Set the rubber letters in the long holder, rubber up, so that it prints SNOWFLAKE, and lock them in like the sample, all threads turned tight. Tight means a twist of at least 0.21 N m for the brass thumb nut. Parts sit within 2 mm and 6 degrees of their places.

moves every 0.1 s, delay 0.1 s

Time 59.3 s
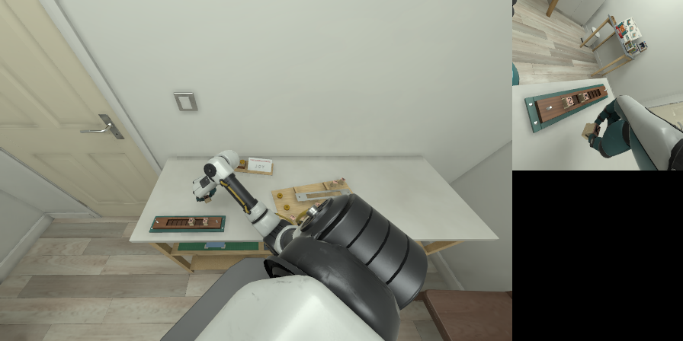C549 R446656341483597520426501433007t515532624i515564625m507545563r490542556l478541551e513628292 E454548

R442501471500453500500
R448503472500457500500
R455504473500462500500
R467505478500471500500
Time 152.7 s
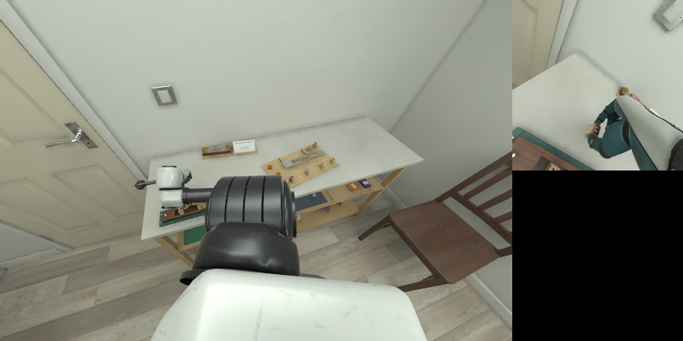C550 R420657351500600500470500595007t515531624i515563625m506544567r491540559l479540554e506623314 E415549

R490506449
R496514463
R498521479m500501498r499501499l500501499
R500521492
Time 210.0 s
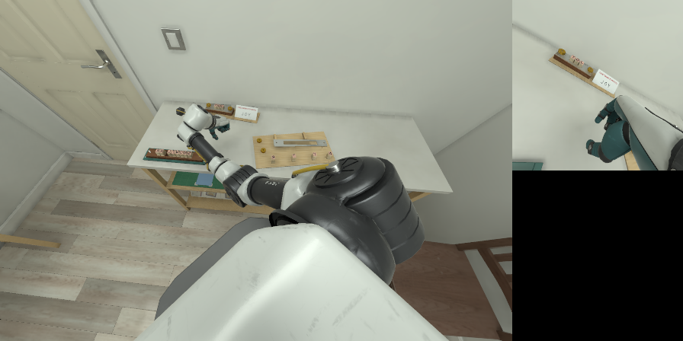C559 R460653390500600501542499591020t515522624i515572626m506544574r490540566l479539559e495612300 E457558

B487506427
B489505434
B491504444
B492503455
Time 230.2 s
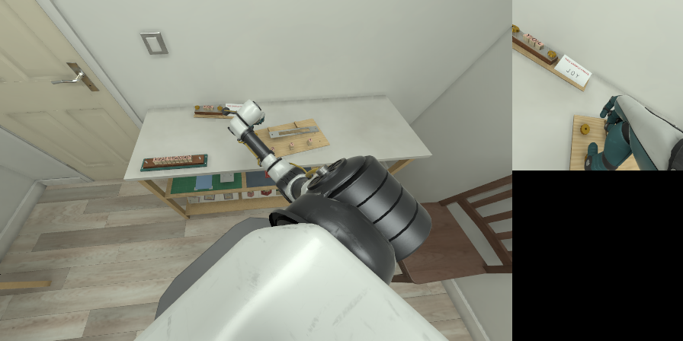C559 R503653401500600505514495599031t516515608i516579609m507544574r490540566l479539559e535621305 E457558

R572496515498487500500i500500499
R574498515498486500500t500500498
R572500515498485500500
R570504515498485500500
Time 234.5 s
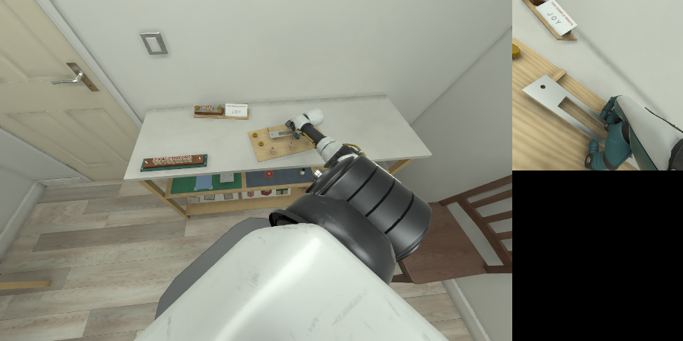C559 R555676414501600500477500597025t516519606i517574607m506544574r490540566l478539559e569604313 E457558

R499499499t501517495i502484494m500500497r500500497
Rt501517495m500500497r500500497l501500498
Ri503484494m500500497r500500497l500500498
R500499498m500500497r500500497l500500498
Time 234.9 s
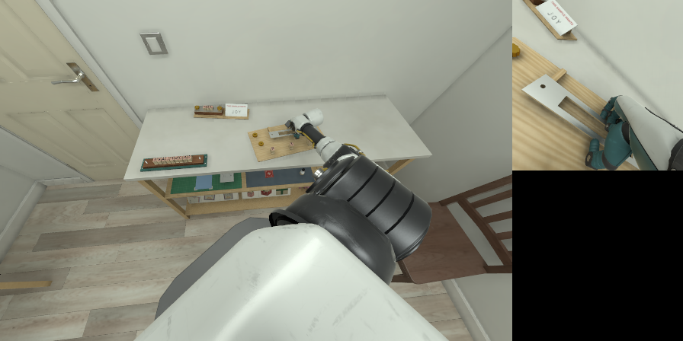C559 R555677414501600500477500597023t516520606i517573607m506544570r490540562l479540556e569604314 E457558

hold
Rm500500497r500501497l500501498
hold
Rm500500497l500501498
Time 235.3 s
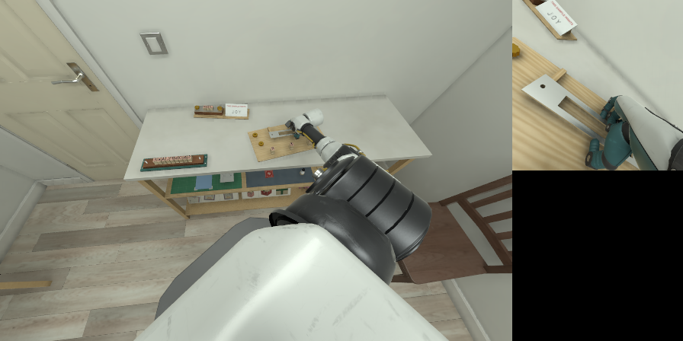C559 R555677414500600500477500597023t516521606i517573607m507544566r490541558l479540553e569604314 E457558

R499499499
Rm500501498r500501499l500501499
hold
hold
Rt502517495r499501499
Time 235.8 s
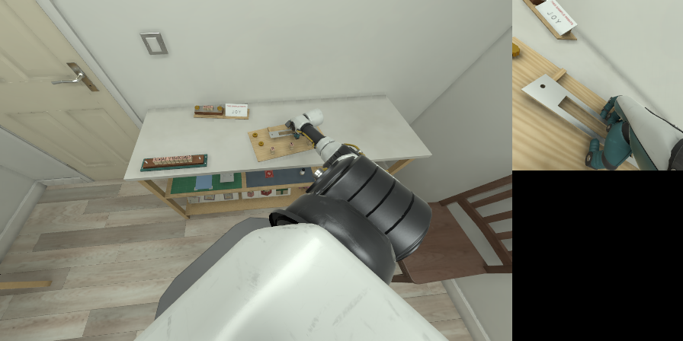C559 R555677414501600500477500597023t517521606i517573607m507545563r490542556l478542551e569604314 E457558

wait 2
R499497498
R499494498
R499491499
R499487499
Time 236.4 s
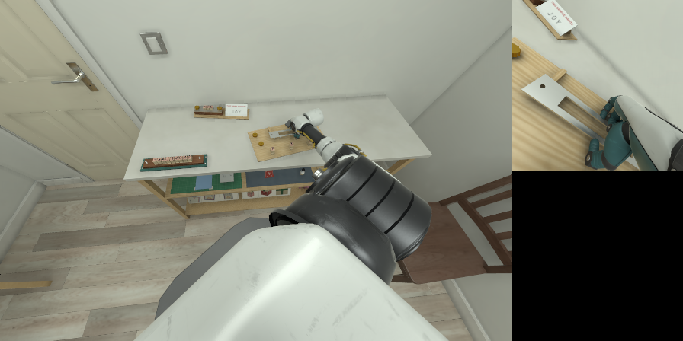C559 R555676414501600500477500597023t517521606i517573607m507545563r490542556l478542551e569604313 E457558

R499482499
R499477498
R499474499
R499473499
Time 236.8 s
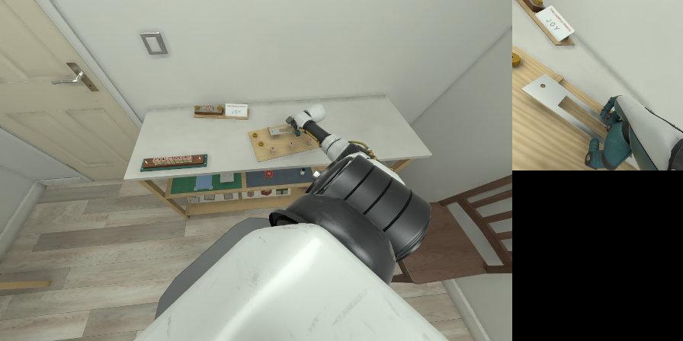C559 R555670414501600500477500597023t517521606i517573607m507545563r490542556l478542551e574602313 E457558

R499476499
R499481498
R499489499
hold
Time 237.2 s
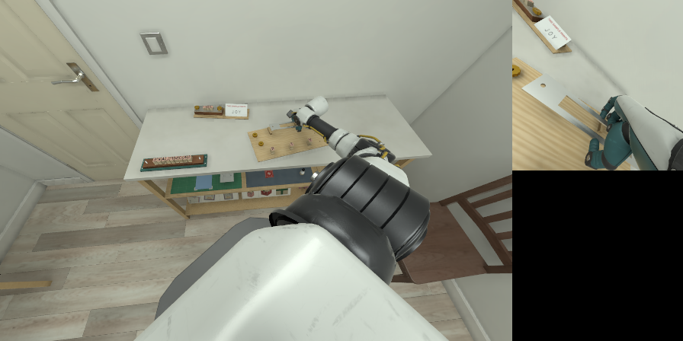C559 R555662414501600500477500597023t517521606i517573607m507545563r490542556l478542551e579596313 E457558

hold
hold
hold
hold
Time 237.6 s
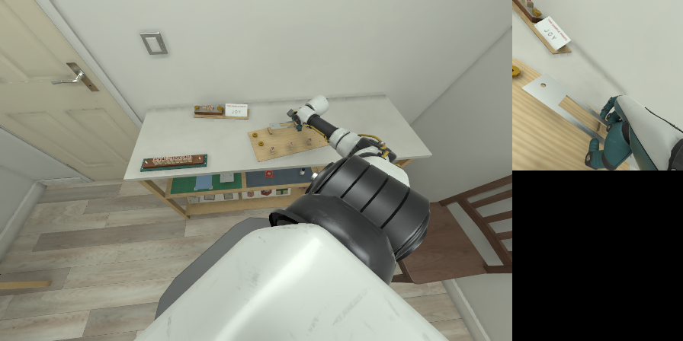C559 R555662414501600500477500597023t517521606i517573607m507545563r490542556l478542551e580596313 E457558

hold
hold
hold
hold
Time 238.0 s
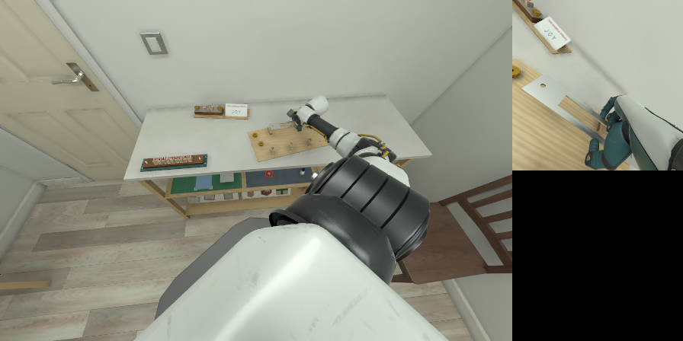C559 R555662414501600500477500597023t517521606i517573607m507545563r490542556l478542551e580596313 E457558

hold
R499486498
R499476498
R500472499
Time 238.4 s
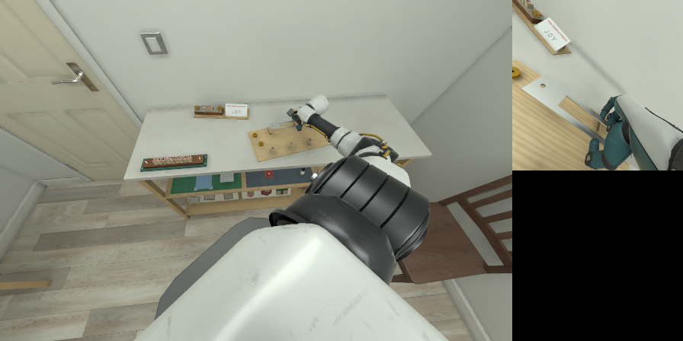C559 R555659414501600500477500597023t517521606i517573607m507545563r490542556l478542551e580595313 E457558

R500479498
hold
R499494499
hold
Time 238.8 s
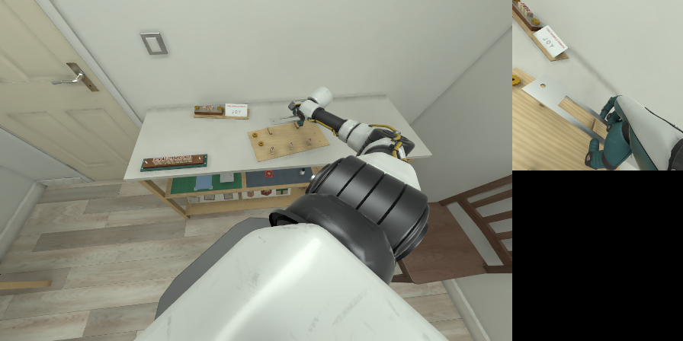C559 R555653414501600500477500597023t517521606i517573607m507545563r490542556l478542551e585588314 E457558

hold
hold
B500500504
B500500515
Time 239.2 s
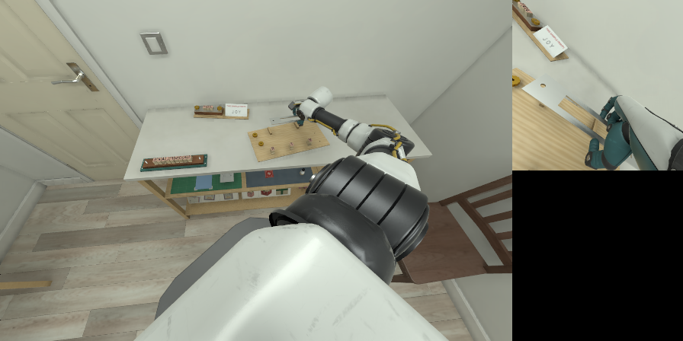C559 R555653414501600500477500597023t517521606i517573607m507545563r490542556l478542551e585588314 E457558

B500500532
B500499548
B501499560
B501499568
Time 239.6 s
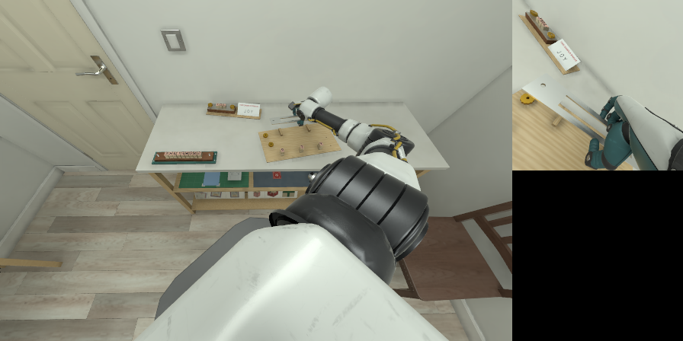C559 R555653414500600500477500597023t517521606i517573607m507545563r490542556l478542551e587588313 E457558

B501500571
B500500570
B500500562
B500499551
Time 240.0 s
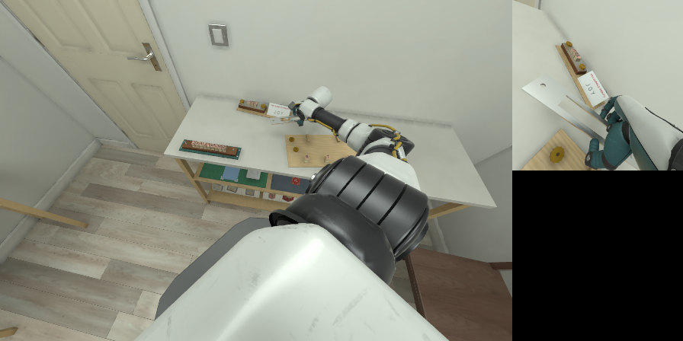C559 R555653414501600500477500597023t517521606i517573607m507545563r490542556l478542551e587588312 E457558

B500499536
B500500518
hold
hold
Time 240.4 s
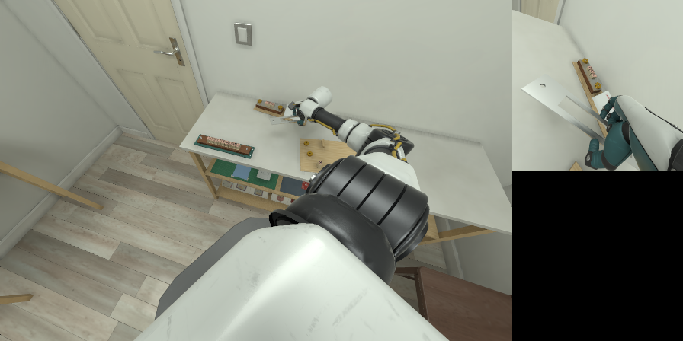C559 R555653414501600500477500597023t517521606i517573607m507545563r490542556l478542551e585588314 E457558

hold
hold
hold
R487491497500502500500
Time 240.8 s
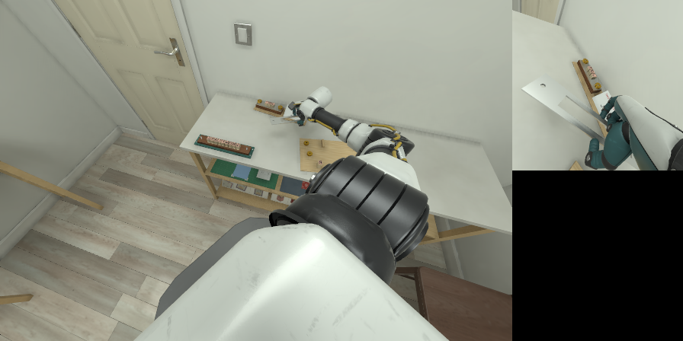C559 R555653414501600500477500597023t517521606i517573607m507545563r490542556l478542551e585588314 E457558

R472485495500504499500
R454484493500507499500
R444488491500509499500
R436492489500511499500
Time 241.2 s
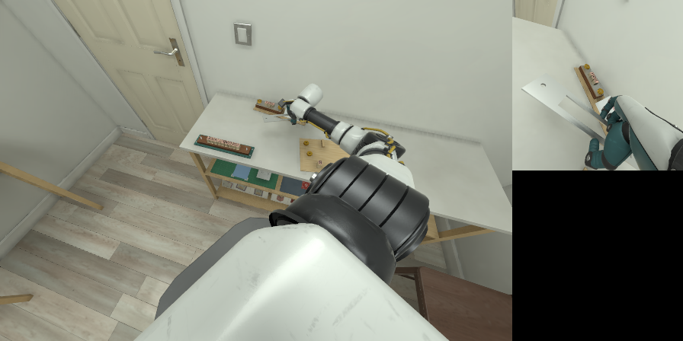C559 R543649412501600500483500599023t517521606i517573607m507545563r490542556l478542551e582591314 E457558

R436494488500511498500
R436498487500510498500
R437499487500510498500
R437502485500510498500
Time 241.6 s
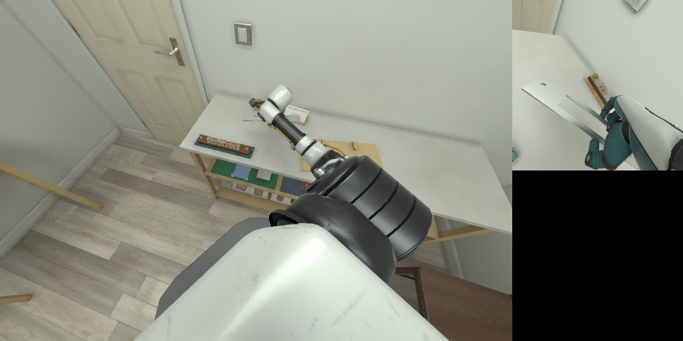C559 R519648408503600500498500600023t517521606i517573607m507545563r490542556l478542551e561609313 E457558

R438502484500510498500
R438504483500510499500
R439505483500510499500
R440509481500509498500
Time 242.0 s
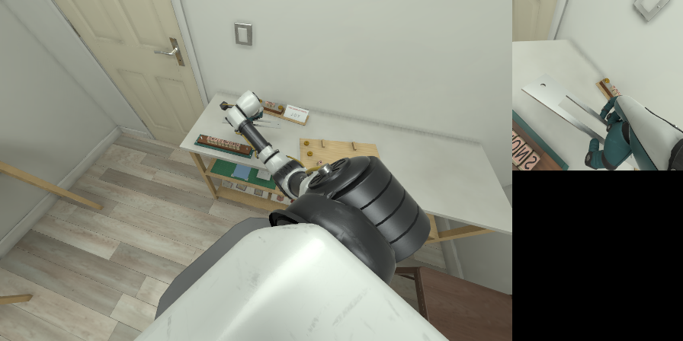C559 R496649402504600499512501599023t517521606i517573607m507545563r490542556l478542551e532618309 E457558

R441512480500509498500
R442516480500509499500
R446520481500509499500
R456526484500507499500
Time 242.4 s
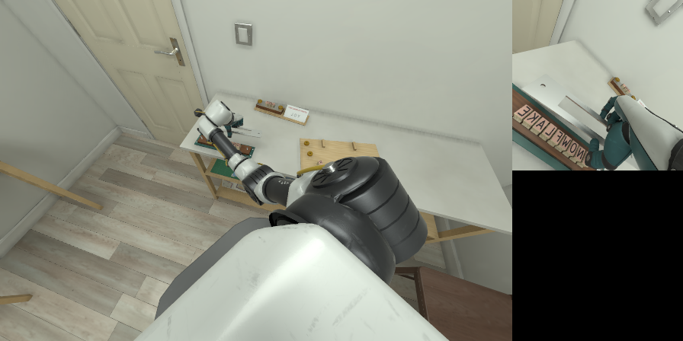C559 R473655395506600498524501597023t517521606i517573607m507545563r490542556l478542551e509617304 E457558

R469529488500505500500
R484526493
R495518496
R500508498500500500500
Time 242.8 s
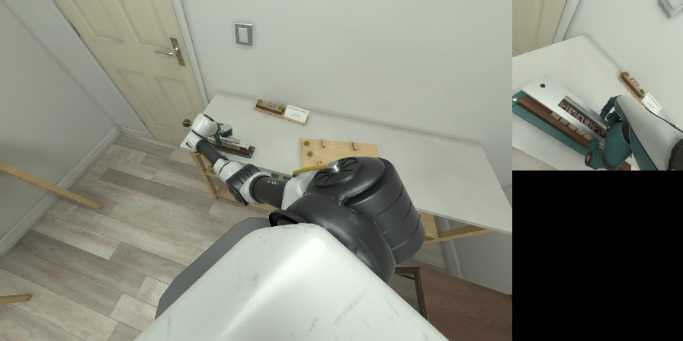C559 R463666391507600497530501595023t517521606i517573607m507545563r490542556l478542551e498612302 E457558

hold
hold
hold
R500498499i502484495r500501500
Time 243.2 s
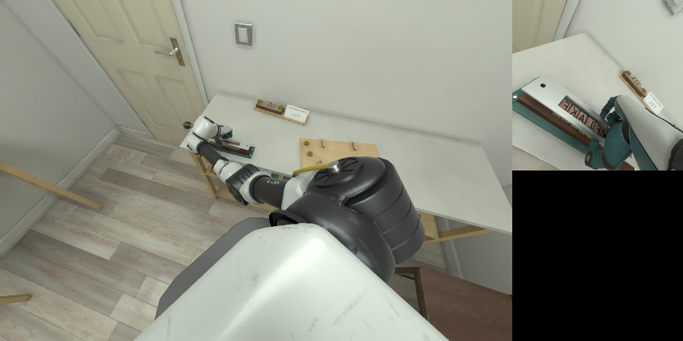C559 R462668391507600497530501595023t517521606i517573607m507545563r490542556l478542551e497612302 E457558

hold
hold
hold
hold
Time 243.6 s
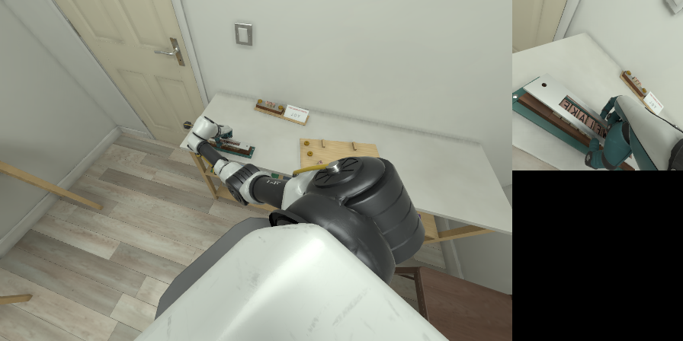C559 R462668391507600497530501595023t517521606i516573608m507545563r490543556l478542551e497612302 E457558

hold
hold
R500498499500499500500
R500499500501498500500
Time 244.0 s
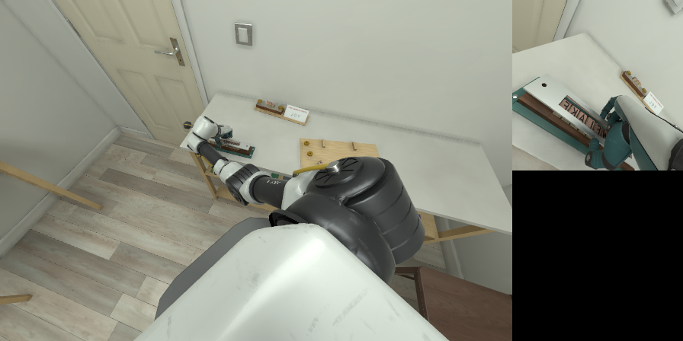C559 R462668391507600497530501595023t517521606i516573608m507545563r490543556l478542551e497612302 E457558

R501500500501497500500
R501501500
R500502499
R500503499
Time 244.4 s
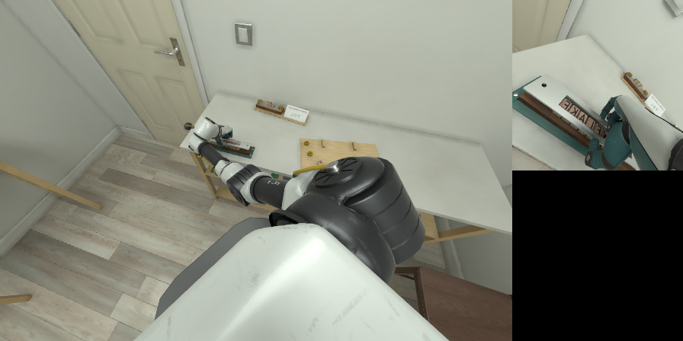C559 R463669391507600498527500596023t517521606i516573608m507545563r490543556l478542551e498613302 E457558

R500503498
R500503499
R500504499
R500504499
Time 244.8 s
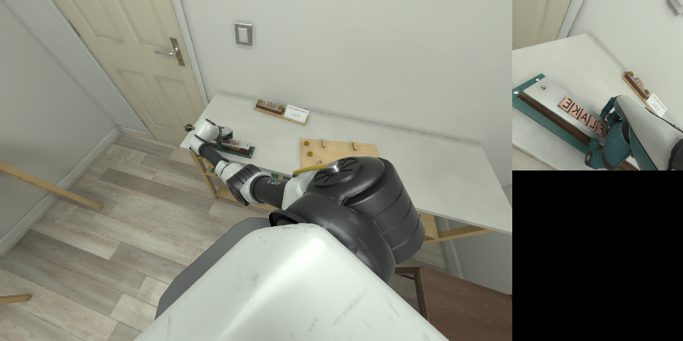C559 R463671391507600498527500596023t517521606i516573608m507545563r490543556l478542551e498613302 E457558

R500504499
R500497499
hold
hold
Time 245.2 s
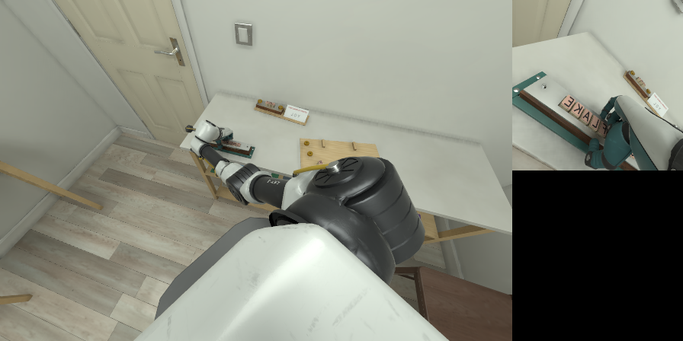C559 R463672391507600498527500596023t517521606i516573608m507545563r490543556l478542551e498612302 E457558

R500499498
hold
hold
hold
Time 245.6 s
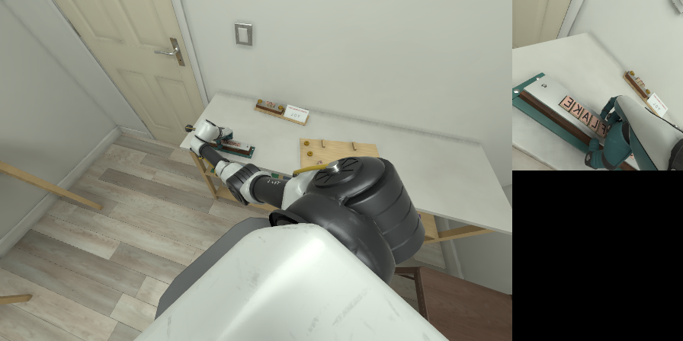C559 R463672391507600498527500596023t517521606i516573608m507545563r490543556l478542551e498612302 E457558

R500498498500500501500
R500498499
hold
R500498498
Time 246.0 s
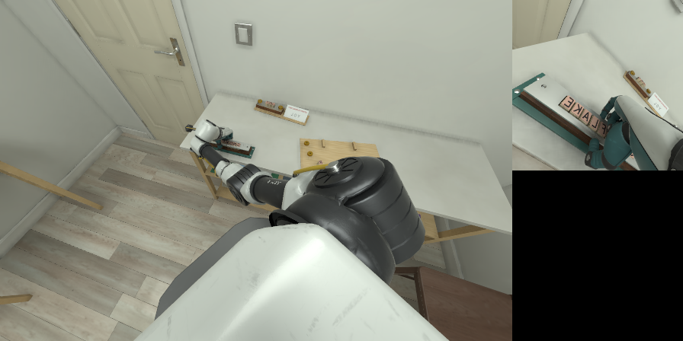C559 R462672391506600497527501596023t517521606i516573608m507545563r490543556l478542551e498612302 E457558

hold
R501498497
R501498499
hold
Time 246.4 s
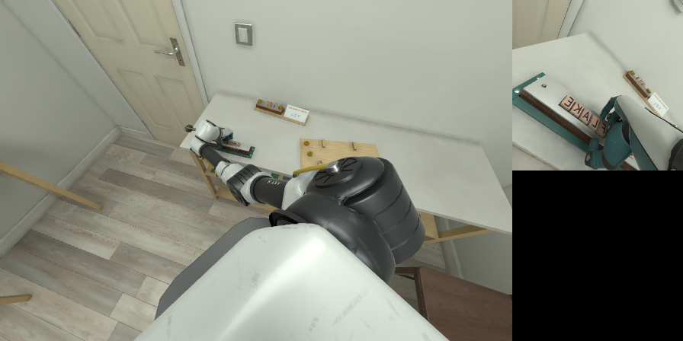C559 R463672391506600498527501596023t517521606i516573608m507545563r490543556l478542551e498613302 E457558

R500498500
R499498500
hold
R499498498
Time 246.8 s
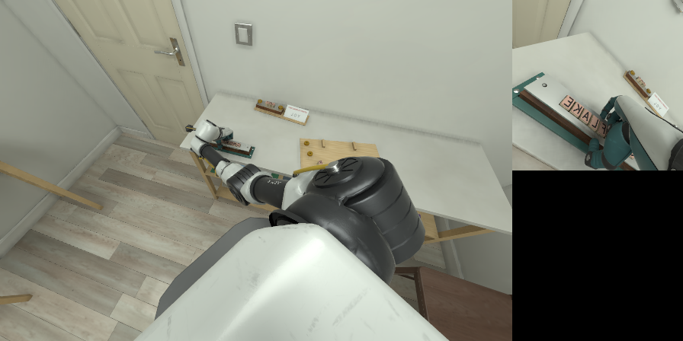C559 R463672391506600497527501596023t517521606i516573608m507545563r490543556l478542551e498613302 E457558

hold
R500499498
hold
hold
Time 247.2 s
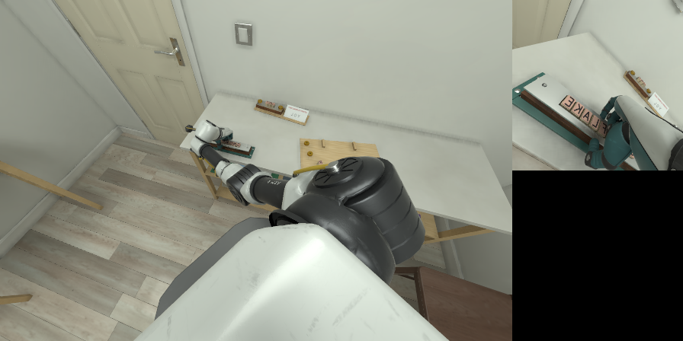C559 R462672391506600498527501596023t517521606i516573608m507545563r490543556l478542551e498613302 E457558

hold
hold
R500500499
R500502499
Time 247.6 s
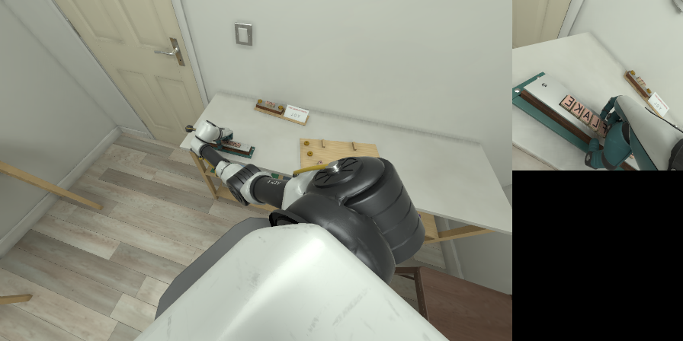C559 R462672391506600498527501596023t517521606i516573608m507545563r490543556l478542551e498613302 E457558

R500503499
R500498499t500516495i503483494
hold
hold
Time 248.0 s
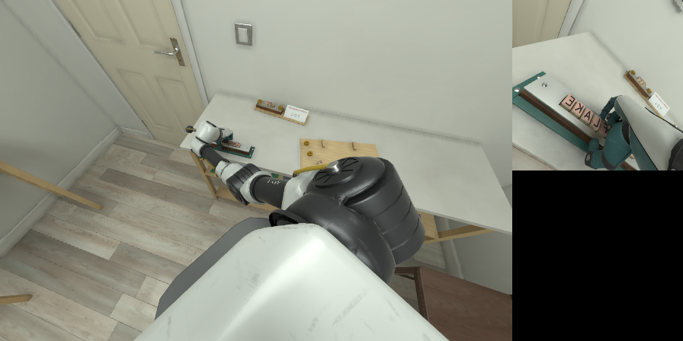C559 R462673391506600498527501596023t517521606i517573608m507545563r490543556l478542551e498612302 E457558

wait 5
R501498500
R501498499
R500498498
R500498497
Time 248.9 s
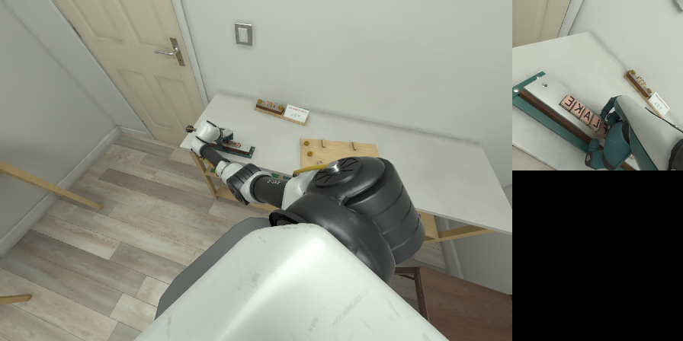C559 R463673391506600498527501596023t517521606i517573608m507545563r490543556l478542551e498613302 E457558

hold
R501499499
R501499500
R500498500
R499498500
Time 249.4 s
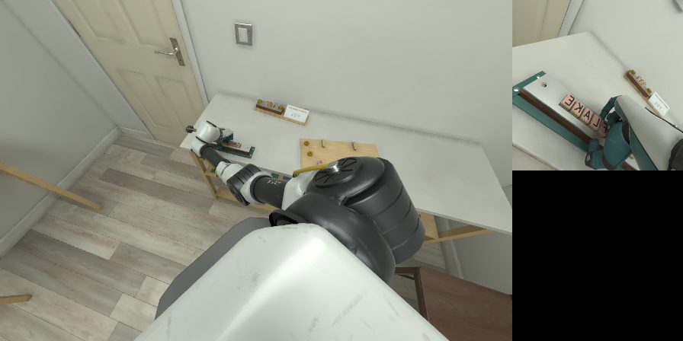C559 R463673391506600498527501596023t517521606i517573608m507545563r490543556l478542551e498613302 E457558

R498498500
R498498499
R499498498
R501498498
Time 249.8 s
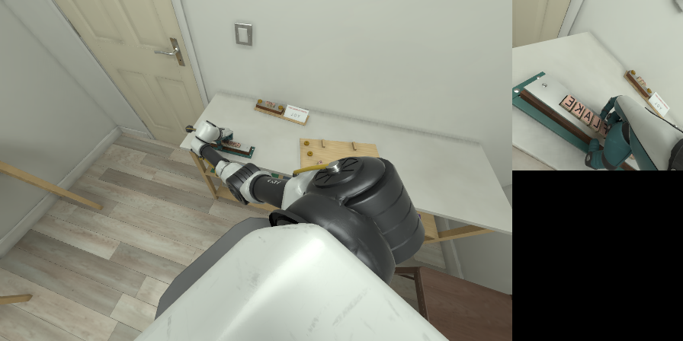C559 R462673391506600498527501596023t517521606i517573608m507545563r490543556l478542551e498612302 E457558

hold
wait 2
R501499499
R501501499
R500504499
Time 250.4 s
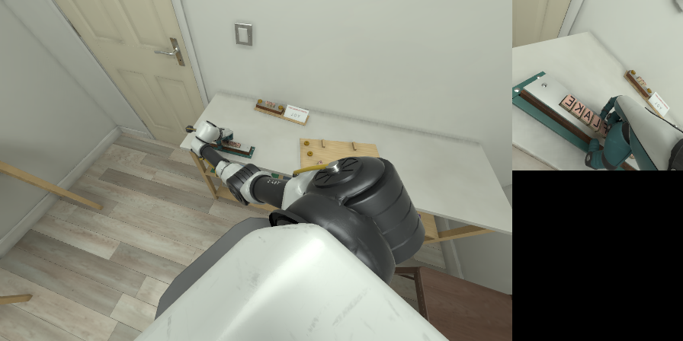C559 R463673391506600498527501596023t517521606i517573608m507545563r490543556l478542551e498612302 E457558

R500498499
hold
hold
hold
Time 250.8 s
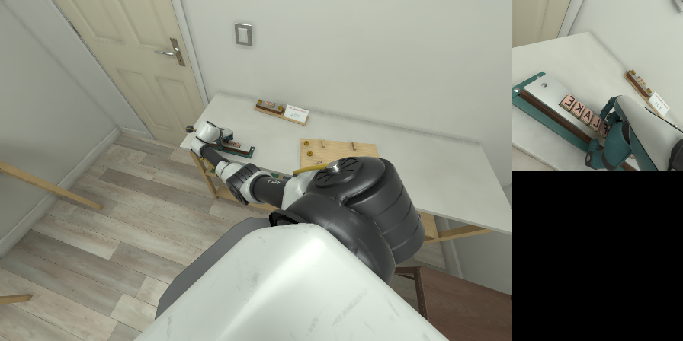C559 R463673391506600498527501596023t517520606i517573607m507545563r490543556l478542551e498612302 E457558

hold
hold
R500492498
R500486498
R500483499
